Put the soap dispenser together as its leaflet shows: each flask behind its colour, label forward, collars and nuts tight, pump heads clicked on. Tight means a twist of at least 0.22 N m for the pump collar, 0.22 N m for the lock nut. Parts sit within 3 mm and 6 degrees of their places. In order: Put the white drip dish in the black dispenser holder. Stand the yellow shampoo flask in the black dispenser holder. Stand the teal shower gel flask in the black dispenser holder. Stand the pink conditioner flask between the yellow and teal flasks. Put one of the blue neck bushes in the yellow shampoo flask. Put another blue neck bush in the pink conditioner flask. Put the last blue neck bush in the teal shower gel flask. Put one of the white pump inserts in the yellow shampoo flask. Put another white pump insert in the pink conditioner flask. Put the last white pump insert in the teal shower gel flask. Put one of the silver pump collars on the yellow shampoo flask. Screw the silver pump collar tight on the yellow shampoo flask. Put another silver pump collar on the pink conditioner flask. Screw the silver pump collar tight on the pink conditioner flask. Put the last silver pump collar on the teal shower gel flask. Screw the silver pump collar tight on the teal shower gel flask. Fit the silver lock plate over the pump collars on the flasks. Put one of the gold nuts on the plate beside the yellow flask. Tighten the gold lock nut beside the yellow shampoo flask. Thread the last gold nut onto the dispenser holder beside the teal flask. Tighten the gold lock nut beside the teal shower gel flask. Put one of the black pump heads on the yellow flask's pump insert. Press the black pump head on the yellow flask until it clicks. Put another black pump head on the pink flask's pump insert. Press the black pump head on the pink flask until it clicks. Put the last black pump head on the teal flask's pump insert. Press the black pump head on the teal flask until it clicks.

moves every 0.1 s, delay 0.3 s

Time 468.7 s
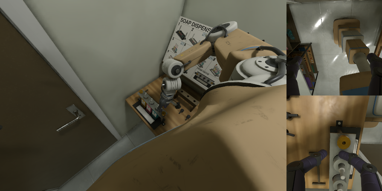C555 R530648326500600500423500436024t500478646i500518645e572550345 L403556254512598486577500564126t500575646i500426647e399484209 E460555

R501499498
hold
hold
hold
R493499488
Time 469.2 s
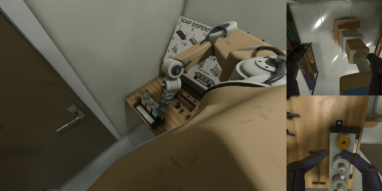C555 R530649326500600500423500436027t500478646i500521647e572550345 L403556254512598486577500564126t500575646i500426647e399484208 E460555

R486499478
R489498478
R496498482e485503502
R503499485e492501501
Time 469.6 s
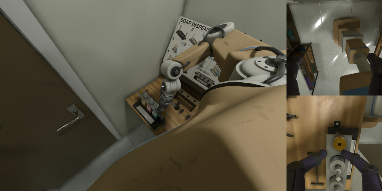C555 R528649323500600500423500436027t500478646i500521647e570551345 L403556254512598486577500564126t500575646i500426647e399484208 E460555

R507499484
R508498484t500509498
R508498485t500512498
R508498486t500514497
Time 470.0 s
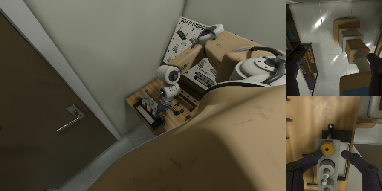C555 R528649316500600501423500436036t500469648i500522647e564553346 L403556254512598486577500564126t500575646i500426647e399484207 E460555

R509499490t500514497
R512499504
R516499517t500499500
R511499519t500495501
